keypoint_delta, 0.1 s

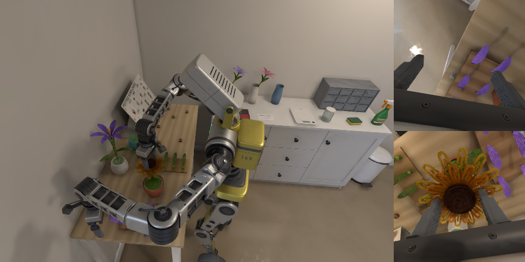R -185 782 658, 0 100 0, -33 0 -94, 60. L -331 830 401, 0 100 0, -16 0 99, 110. Base. Camera 1031, 3 66 75, 100 -4 0

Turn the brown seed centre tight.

R500500500463500504537500497 B500500500
